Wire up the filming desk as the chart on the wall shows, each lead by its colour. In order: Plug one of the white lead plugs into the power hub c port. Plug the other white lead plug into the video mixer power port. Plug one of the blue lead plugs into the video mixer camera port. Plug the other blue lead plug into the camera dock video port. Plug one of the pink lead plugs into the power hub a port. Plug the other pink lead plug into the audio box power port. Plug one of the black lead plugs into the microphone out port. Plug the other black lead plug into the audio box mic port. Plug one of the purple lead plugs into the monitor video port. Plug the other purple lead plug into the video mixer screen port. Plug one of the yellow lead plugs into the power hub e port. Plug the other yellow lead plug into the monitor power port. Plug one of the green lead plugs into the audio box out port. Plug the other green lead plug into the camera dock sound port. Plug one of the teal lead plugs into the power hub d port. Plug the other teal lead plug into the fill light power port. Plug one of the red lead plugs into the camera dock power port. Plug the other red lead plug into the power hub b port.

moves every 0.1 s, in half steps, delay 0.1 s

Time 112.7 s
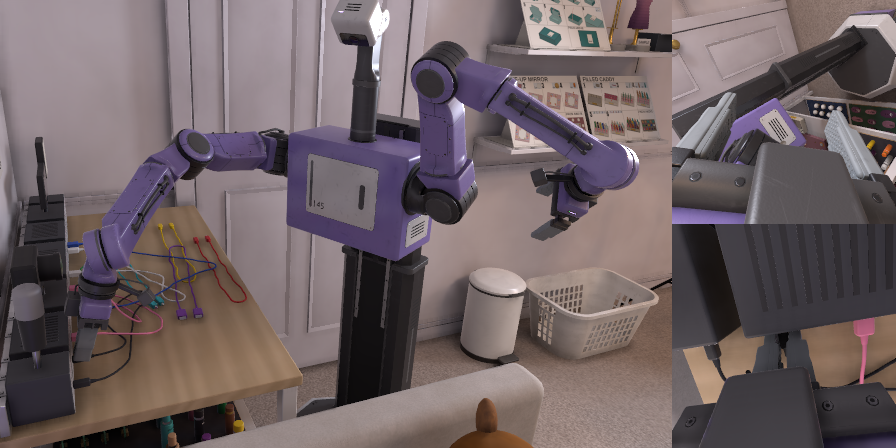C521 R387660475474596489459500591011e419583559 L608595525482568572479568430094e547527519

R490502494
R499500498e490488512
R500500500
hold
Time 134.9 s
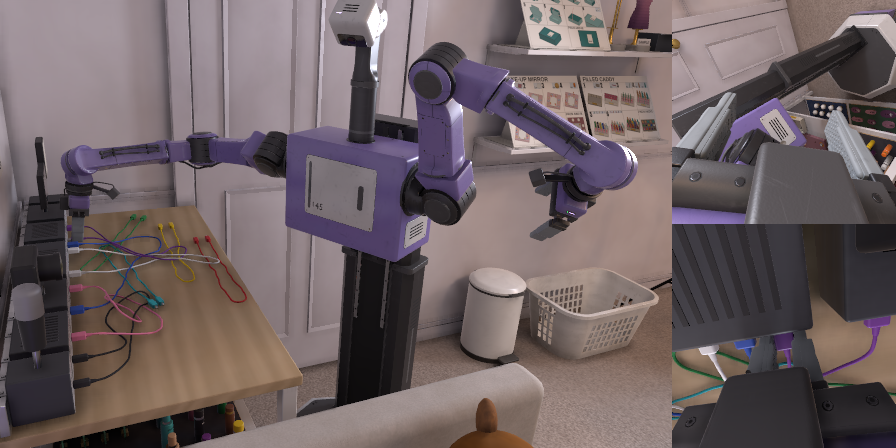C521 R328660613488599495459500591020e406603659 L607595524482567572479569430094e547527519

R488502495
hold
hold
hold
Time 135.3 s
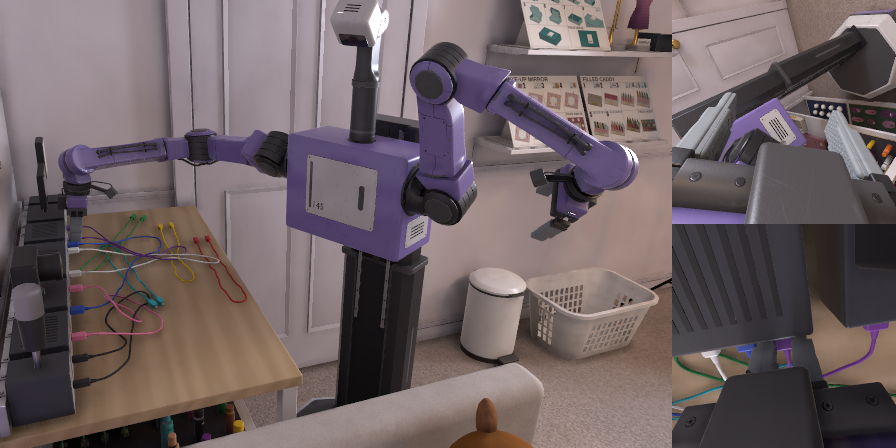C521 R327660613488599495459500591020e405601658 L607595524482567572479568430094e547527519

R483504493
R477506489
R474508488
R478508491
R494504496
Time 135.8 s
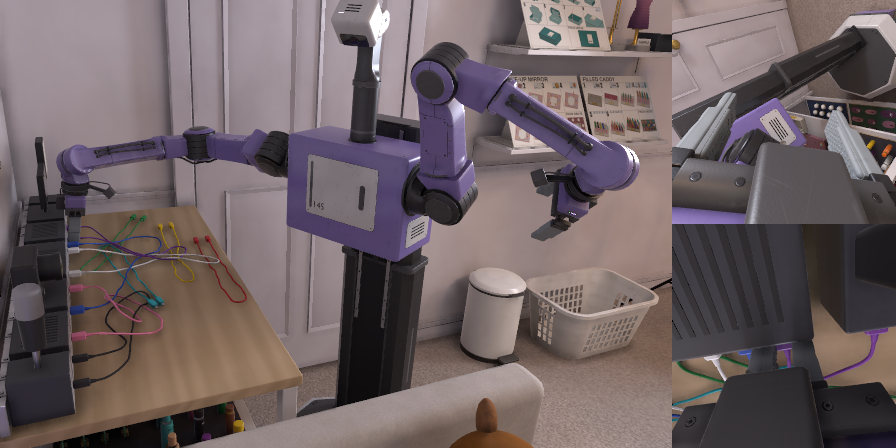C521 R326660612489599495459500591020e404599656 L608595524482567572479568430094e547527519

R501502502
hold
R503502501
hold
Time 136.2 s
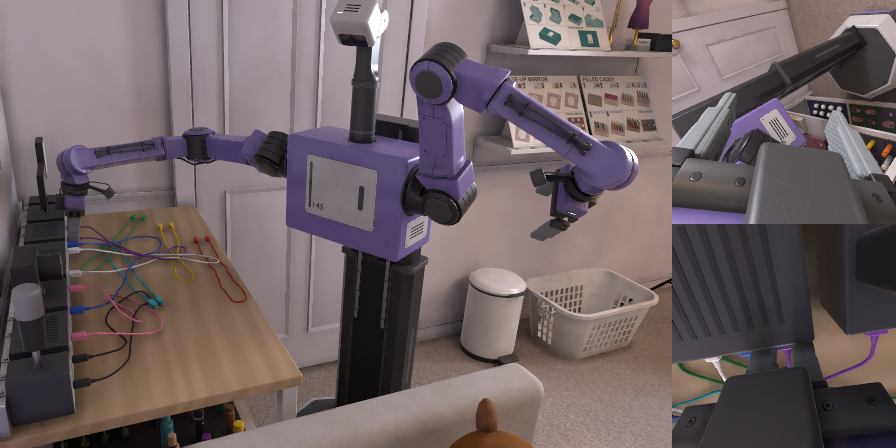C521 R326660612488599495459500591020e405601657 L607595524482567572479569430094e547527519

hold
hold
R503500501500500500510
R503500501500500500505
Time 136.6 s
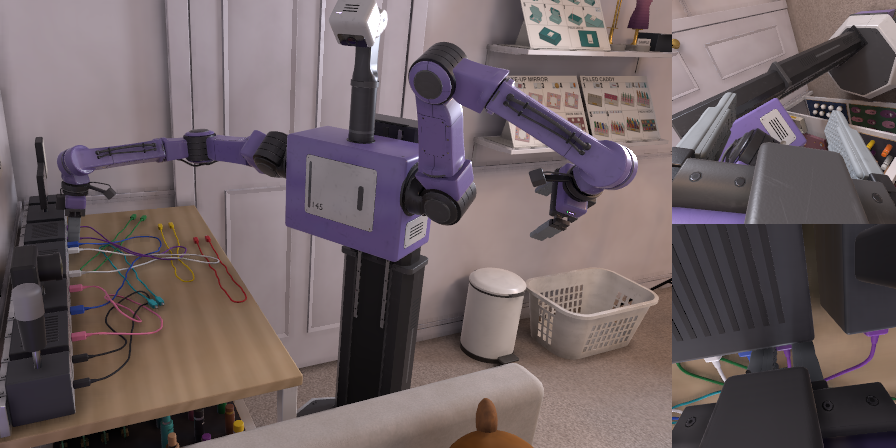C521 R326660612487599495459499591020e405601657 L607595524482567572479569430094e547527519

hold
R500500500
R500498500
R502484499
R505464502
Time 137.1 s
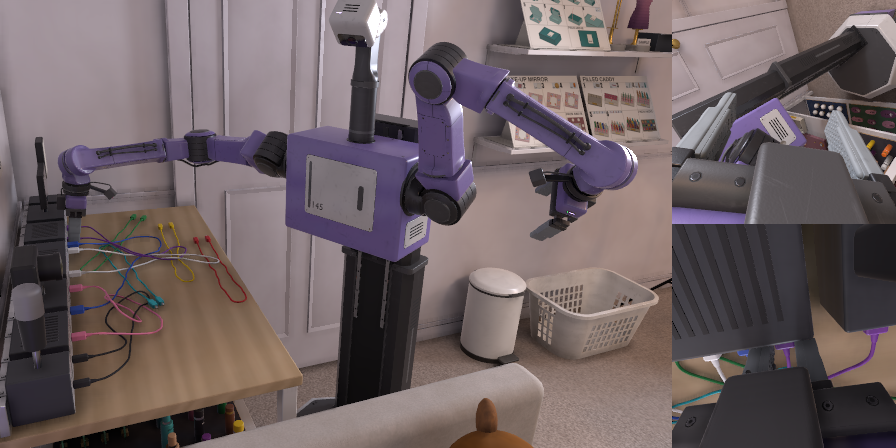C521 R326661612487599495459499591025e405602658 L607595524482567572479569430094e547527519

R515440508498504501500
R526424516498510501500
R536428527497524504500
R543442536498536505500
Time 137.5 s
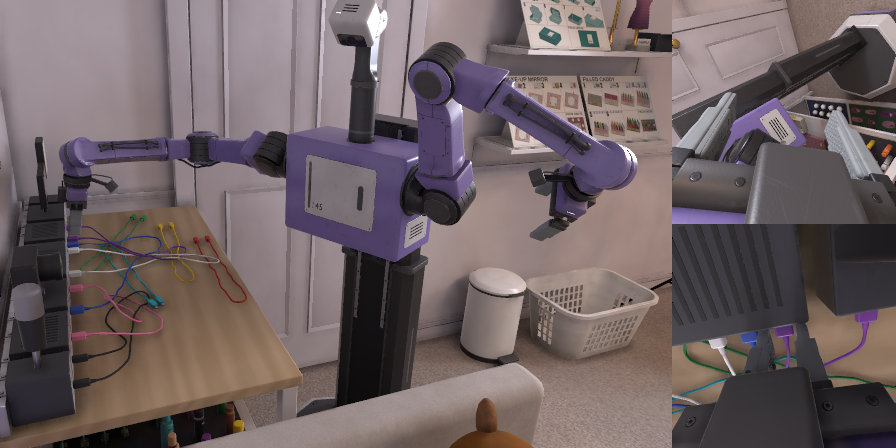C521 R328654613487599495460500592025e407604659 L607595524482567572479569430094e547527519

R546462542499546507500
R548478545499552507500e547546535
R548490545500554509500e548544532
R548496545500556509500e549540531
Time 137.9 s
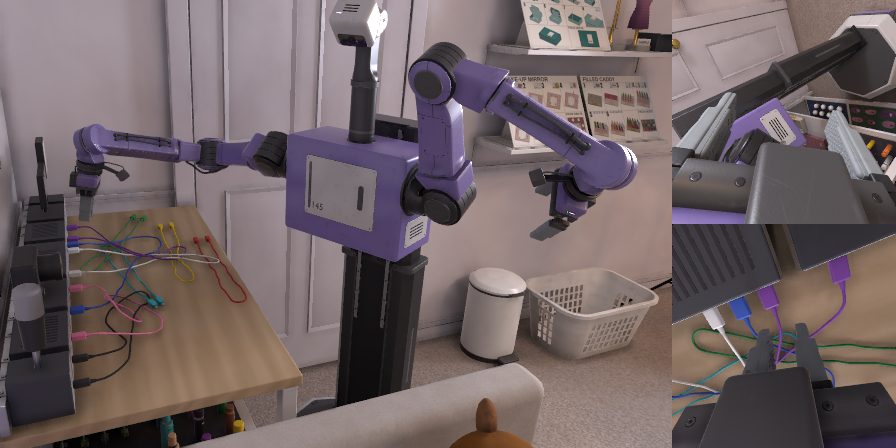C521 R334646618483598496479500598025e413610665 L607595524482567572479569430094e547527519

R548498545500556509500e549534531
R548500545500554509500
R548500545502554508500
R548500545502554508500
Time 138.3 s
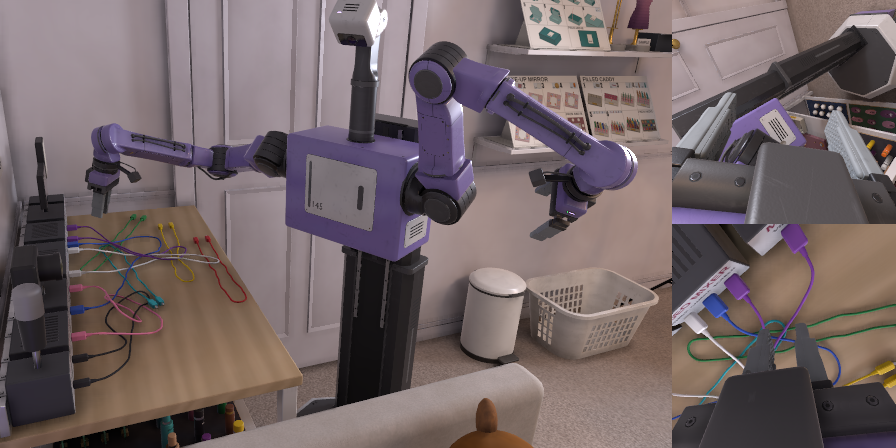C521 R341646625477597502508500600025e420616669 L607595524482567572479569430094e547527519

R549500545504554507500
R550500546504554507500
R550500546504554507500e544504525
R550500546505554509500e543502523
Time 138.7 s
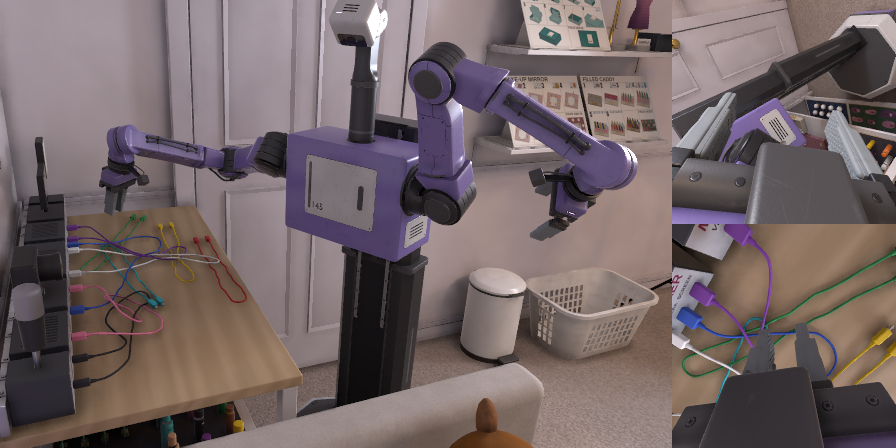C521 R348646632475596510535500594025e427617674 L607595524482567572479569430094e547527519

R550500546505554509500e543498523
R550504546506554508500e540492522
R550506546505554506500e538488521
R550510546507554505500
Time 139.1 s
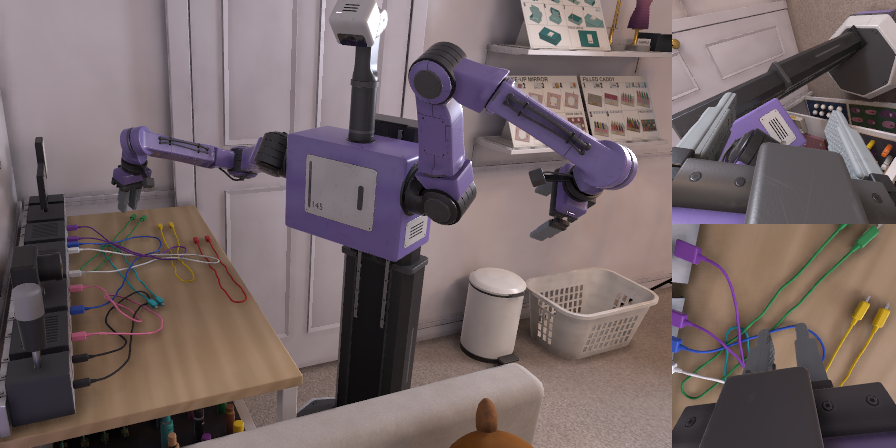C521 R356646639474595519559500580025e434617677 L607595524482567572479569430094e547527519

R549512545507554505500
R552516545507554505500
R552520545507554505500
R552522545509552504500
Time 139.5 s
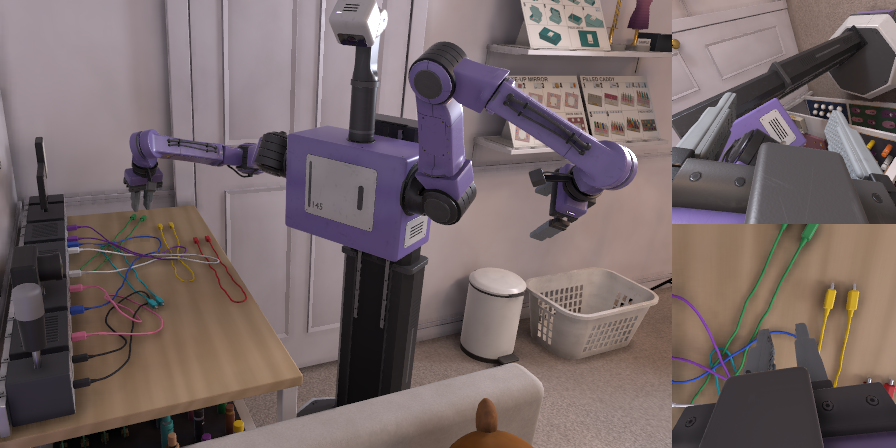C521 R363648646478593529579500561025e440615681 L607595524482567572479569430094e547527519

R551524544506544504500e538462521
R548526541505534502500
R536520531
R522512518
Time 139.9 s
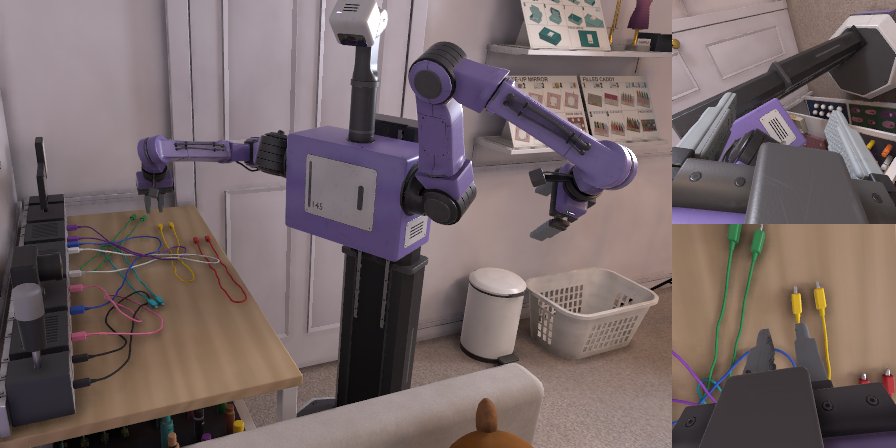C521 R371651652484592537592500540025e445610684 L607595524482567572479569430094e547527519

hold
R504502503500502500500
R500500500
hold
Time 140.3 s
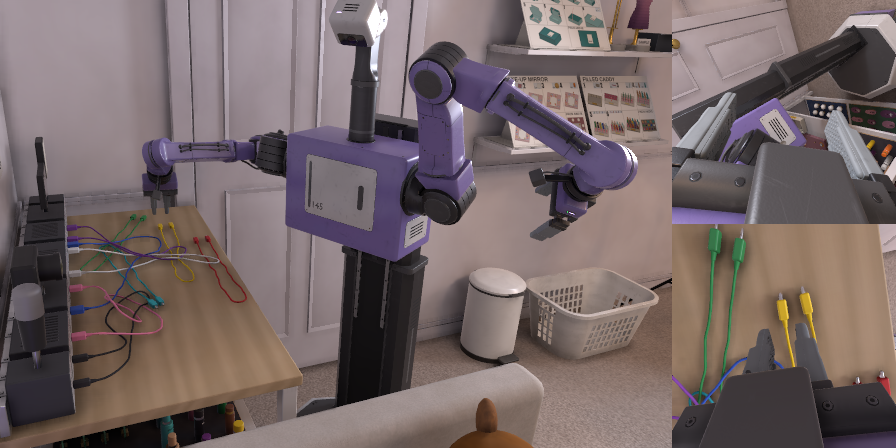C521 R374653654486591538593500536025e448609685 L607595524482567572479569430094e547527519

hold
R496522509
R492544520502500499500
R488564529e511532495
R485570532e510522497
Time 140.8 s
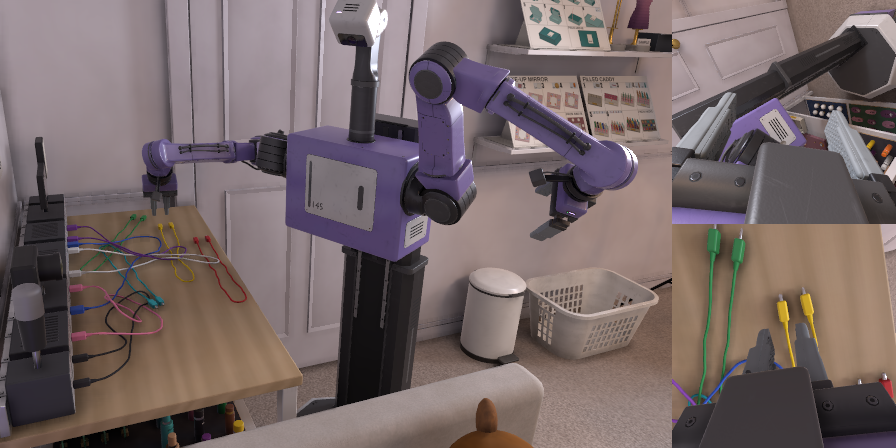C521 R373655655486591538594500535025e448610685 L607595524482567572479569430094e547527519

R488564529e506508499
R491554522e505500502
R495534516
hold
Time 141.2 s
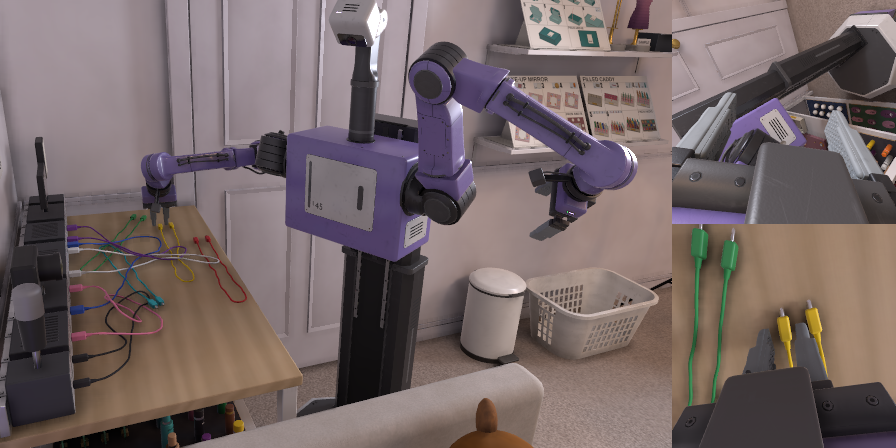C521 R371665660486591539594499535025e449612684 L607595524482567572479569430094e547527519

hold
hold
hold
R500500500500500500475
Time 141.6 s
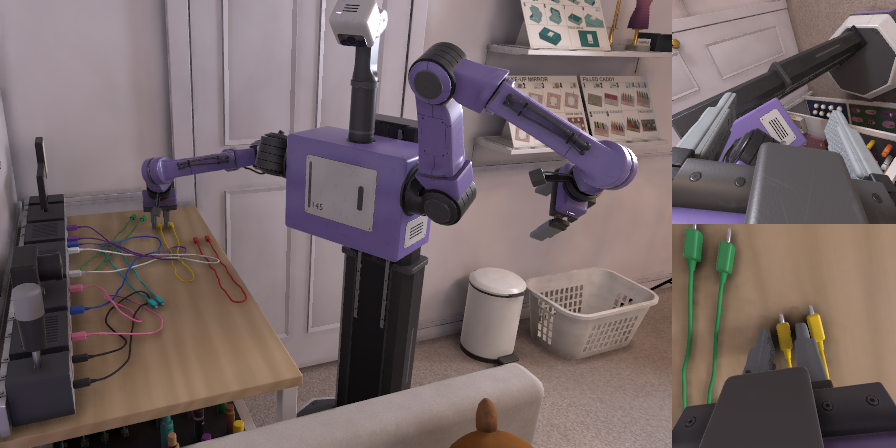C521 R371667661486591539594499535025e450612684 L607595524482567572479569430094e547527519

hold
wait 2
R502498499
R500482496
R498462492498500501500
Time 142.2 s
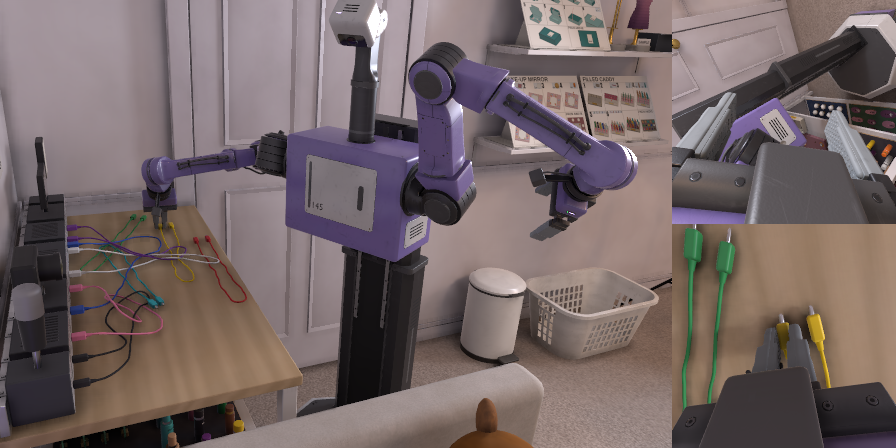C521 R371667661486591539594499535012e450612684 L607595524482567572479569430094e547527519

R495434487498496501500
R493412481500488500500e490478503
R488404468500474500500
R484408454500462500500
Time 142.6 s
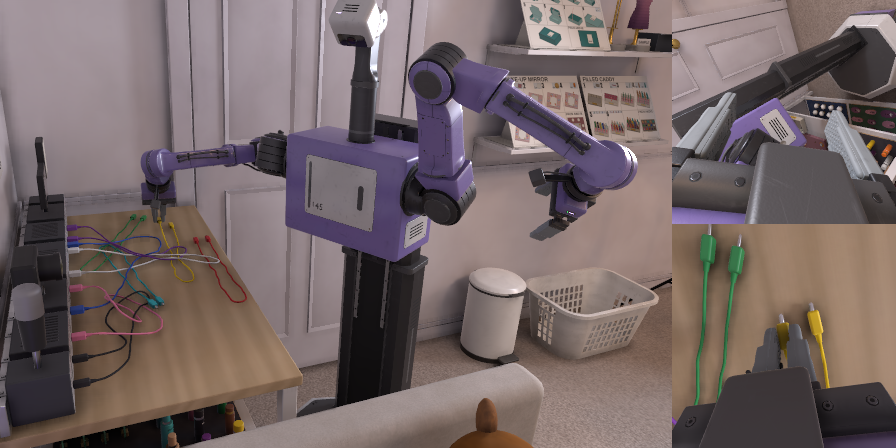C521 R370659659485591538593500537012e449610685 L607595524482567572479569430094e547527519

R477430437500454500500
R473450424500450500500
R472472413500448500500e461506489
R472486409500446500500e455512482
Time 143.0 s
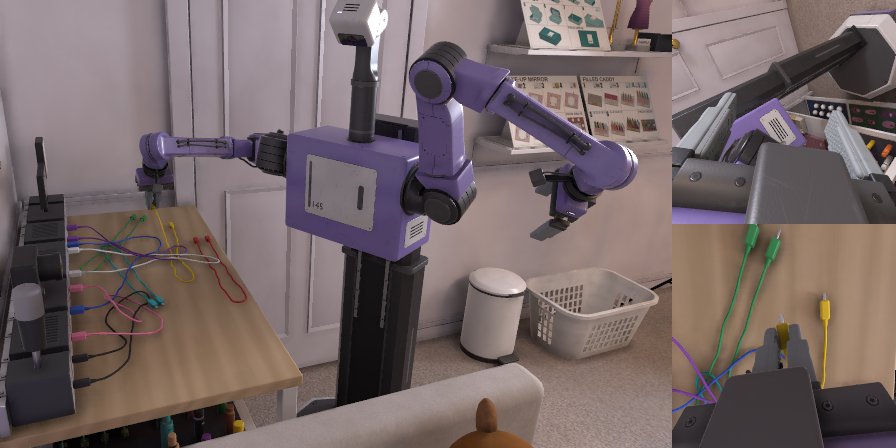C521 R368647652478591534583500555012e445608684 L607595524482567572479569430094e547527519

R473494406500446500500e457518481
R473498406500446500500e453514479
R472498404500446500500e453512479
R472500404500446500500
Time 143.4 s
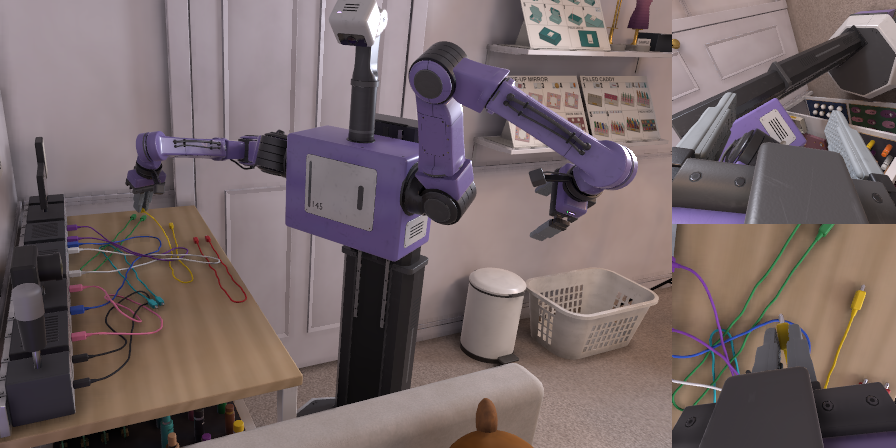C521 R363646638469591527565500576012e439609682 L607595524482567572479569430094e547527519

R472500404498446501500
R472500404498446501500
R474498404498446501500
R474498404500446500500
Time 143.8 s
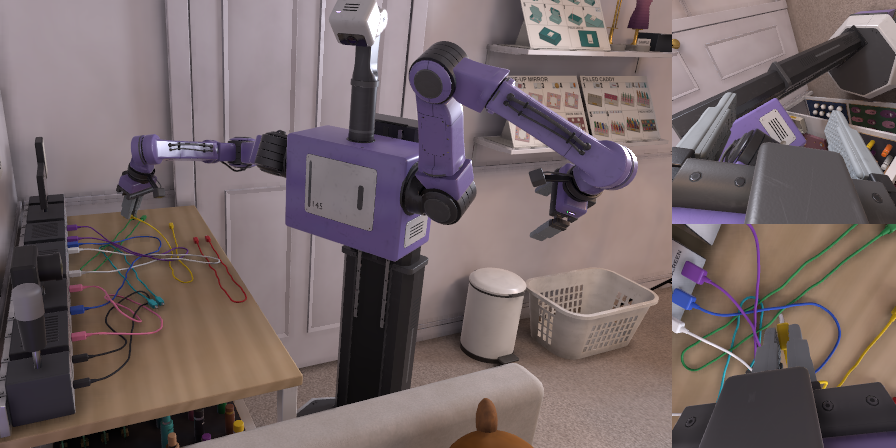C521 R359646624463591517542500591012e432610678 L607595524482567572479569430094e547527519

R474498404500446500500
R474498404500446500500
R474498404498446501500
R476498404498446501500
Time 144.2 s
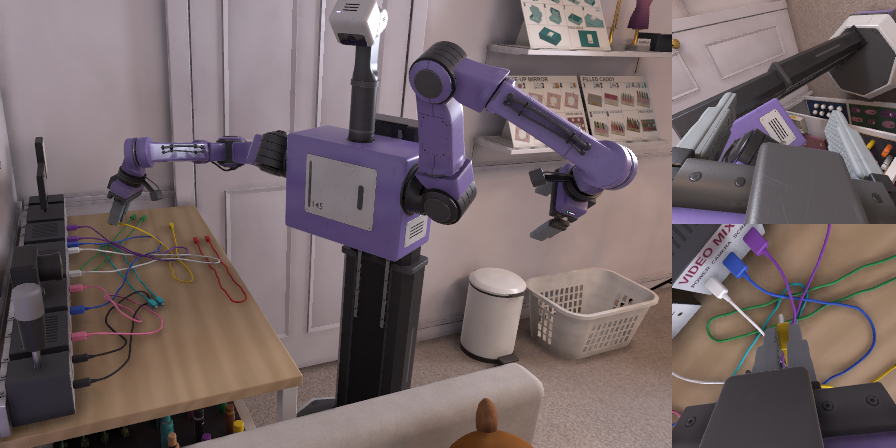C521 R355646609460592507515499599012e424609674 L607595524482567572479569430094e547527519

R476500404498446501500
R476502404500446500500
R473514406500446500500
R471530412500448500500
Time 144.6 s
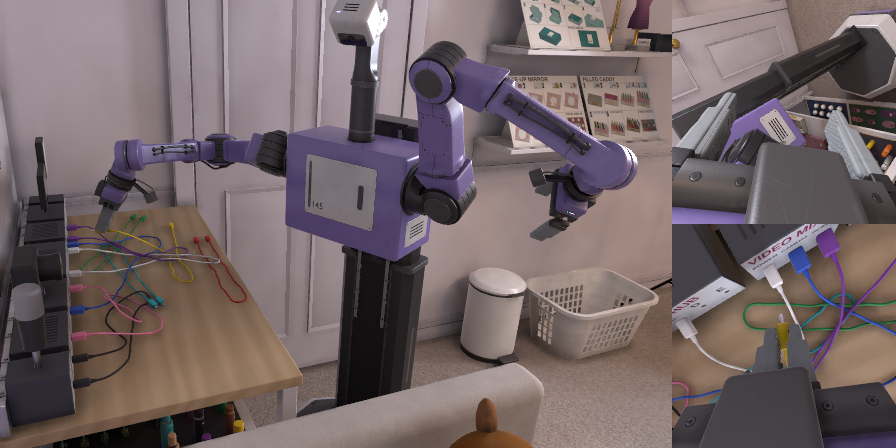C521 R352646595460591495487500599012e416606669 L607595524482567572479569430094e547527519

R471550429498456501500
R472564449498466501500
R478568469
R482560482
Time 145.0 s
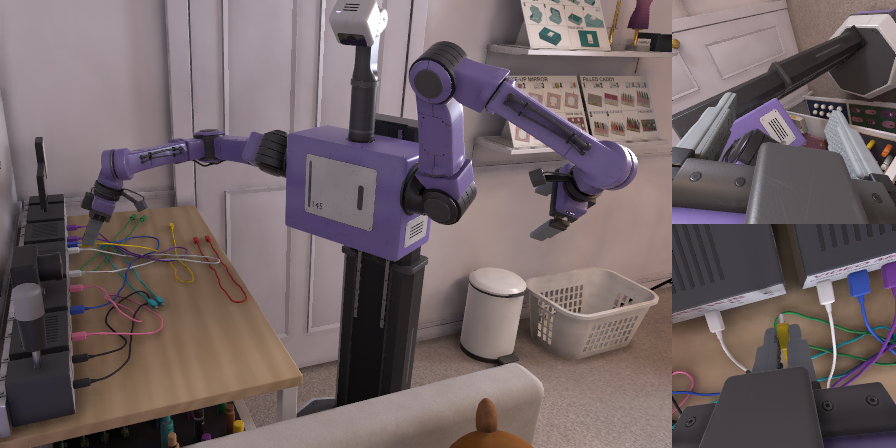C521 R347651583463592486464500593012e410602664 L607595524482567572479569430094e547527519

R489542492
hold
hold
hold
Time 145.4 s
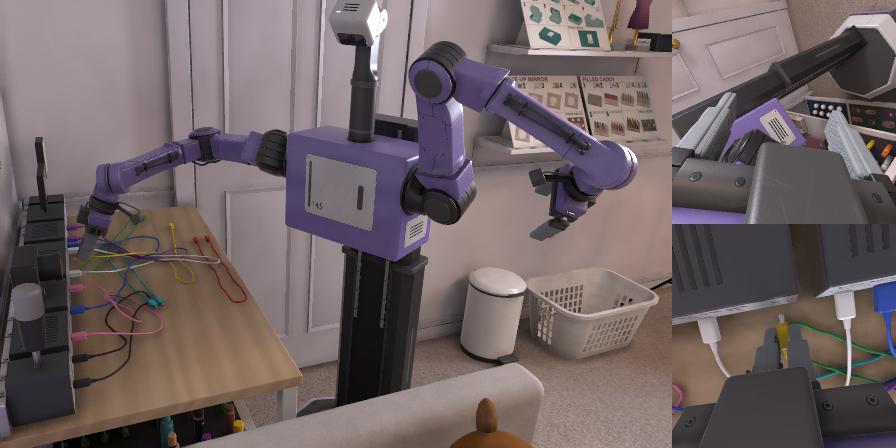C521 R345659581463592484460500591012e408601662 L607595524482567572479569430094e547527519

hold
R494500496500498500500
R488500495
R483500493
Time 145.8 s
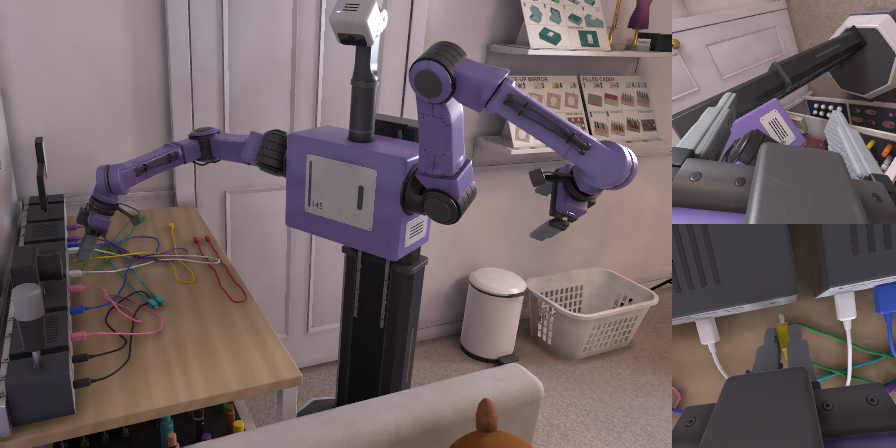C521 R345659581463591484459500591012e408601662 L607595524482567572479569430094e547527519

R482500491
R480500492
R482500491
R486500494
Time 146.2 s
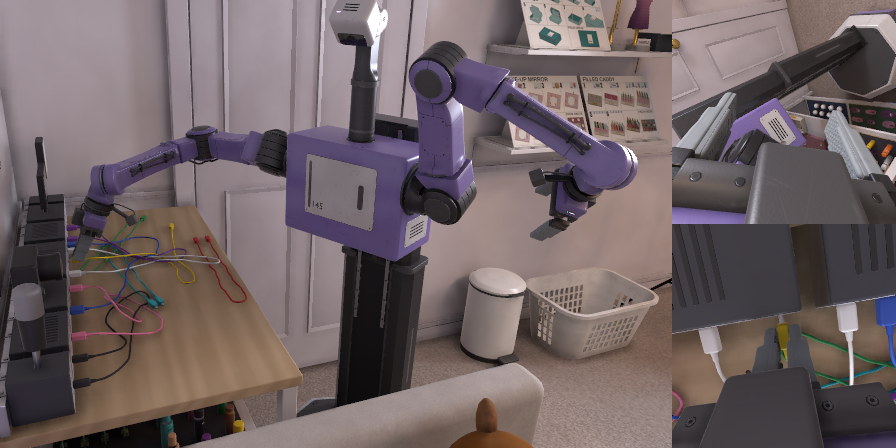C521 R342659580463592484459500591012e407600660 L607595524482567572479569430094e547527519

hold
hold
hold
R487502496
R480504492
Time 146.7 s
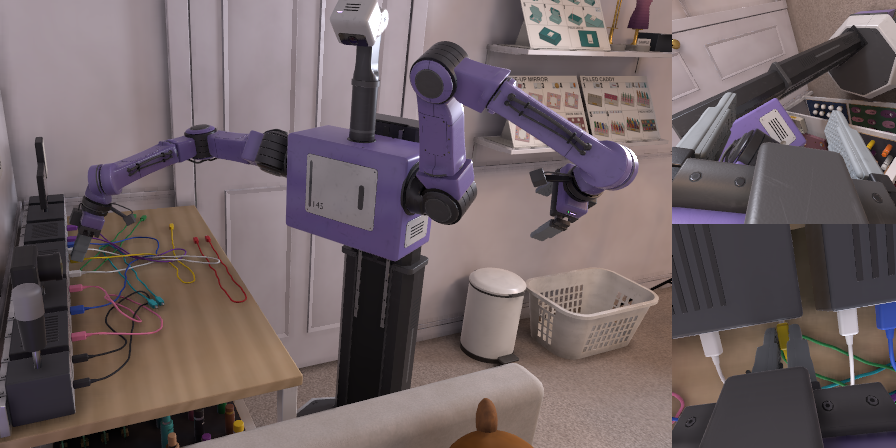C521 R342659579464592484459500591012e406599659 L607595524482567572479568430094e547527519

R477504489
R474506488
R478506491
R480506492
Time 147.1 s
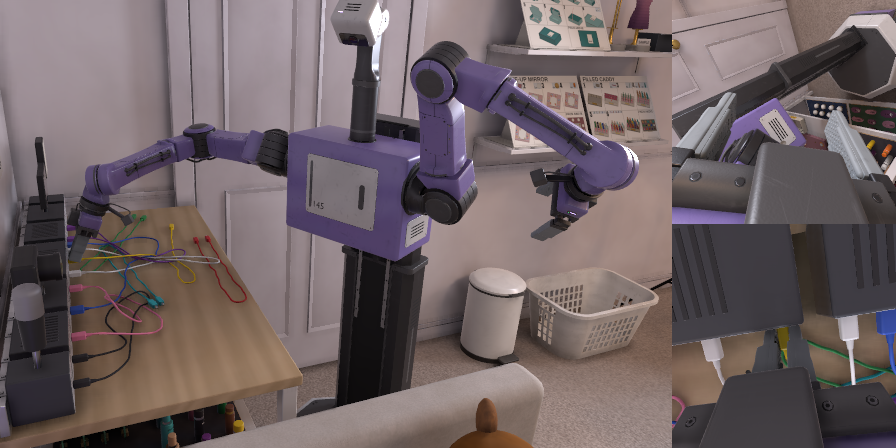C521 R340659579464592484459500591012e405598657 L608595524482567572479568430094e547527519

R489504496
R498500501
R501500502
hold
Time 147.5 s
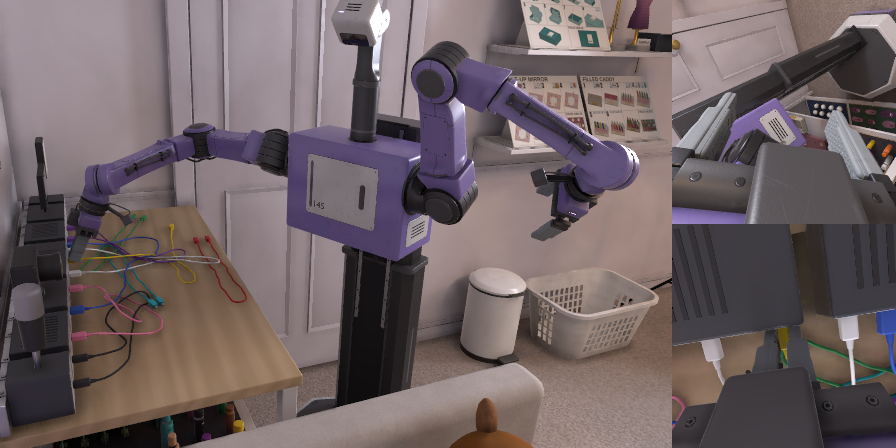C521 R340659579464592484459500591012e405598657 L608595524482567572479568430094e547527519

hold
hold
hold
hold
R500498500498500501513
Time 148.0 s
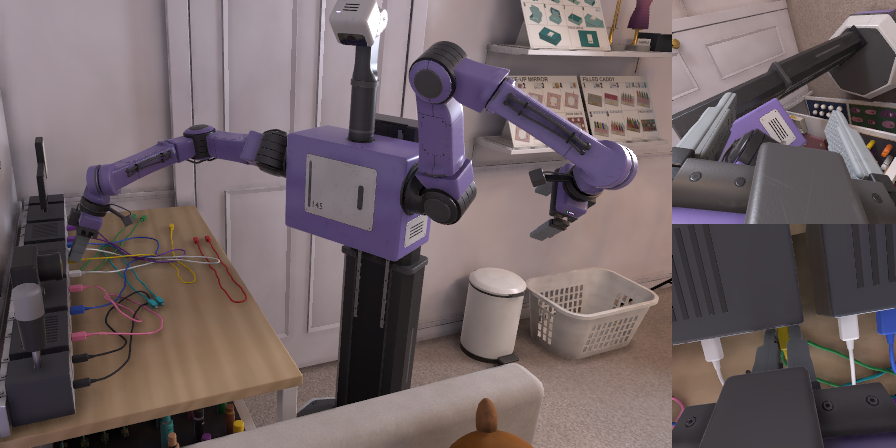C521 R340659579463592484459500591012e405599658 L607595524482567572479569430094e547527519

hold
hold
R500500500
R503492501
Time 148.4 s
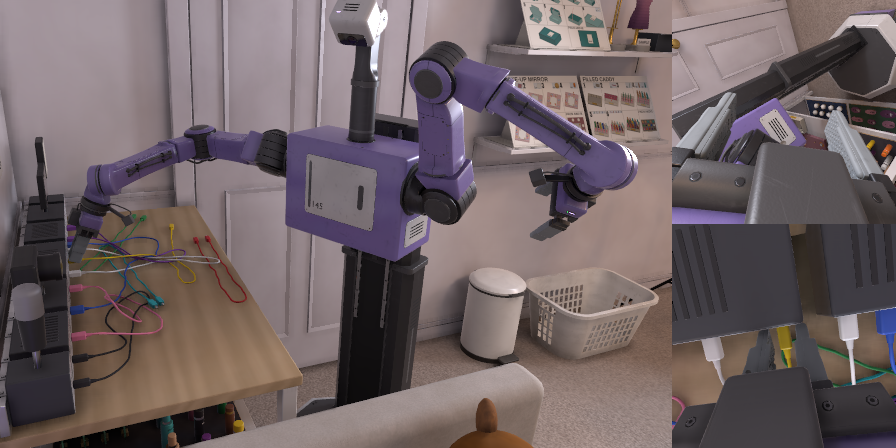C521 R340659579463591483459500591025e406599658 L607595524482567572479569430094e547527519

R511478504
R521456510
R531434522500502500500
R540428538502512499500
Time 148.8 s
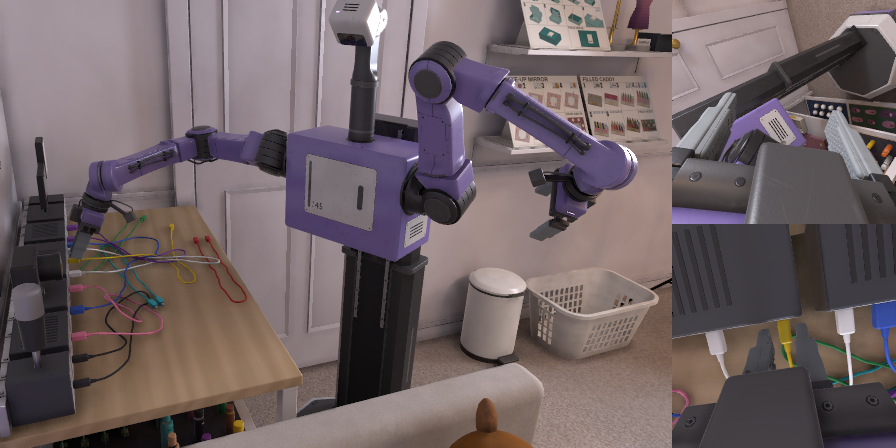C521 R342656580463591483459500591025e406600660 L607595524482567572479569430094e547527519

R547432557501526497500e540536538
R547450570501540497500
R541470578501548497500
R538486579501554497500
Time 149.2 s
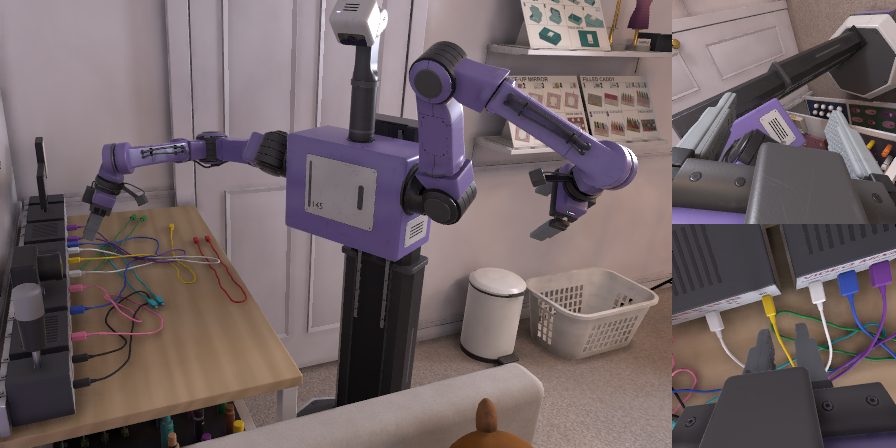C521 R348646588462592488470501596025e412604665 L607595524482567572479569430094e547527519

R536494580501554497500
R536500580503556496500
R534500581501556497500
R533502579501556497500
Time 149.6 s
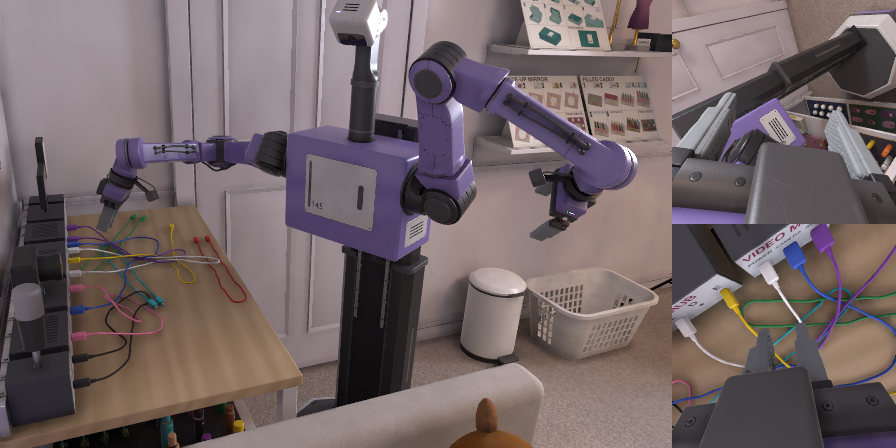C521 R354645599461592498497501600025e418608670 L607595524482567572479569430094e547527519

R533502579500556496500
R535502579500556496500
R536500580500556496500
R538502579501554497500
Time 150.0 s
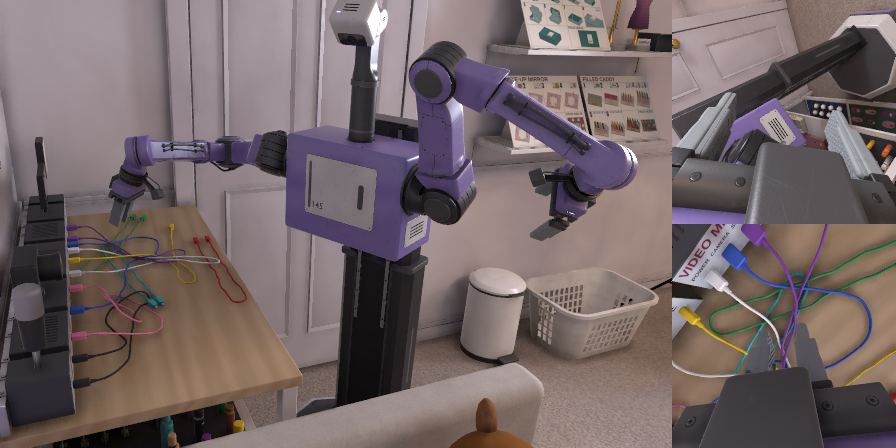C521 R359645611464593509526501597025e424609674 L607595524482567572479569430094e547527519

R537500578501554497500
R537500578501554497500e541498524
R537500578498554496500
R537502578498554496500
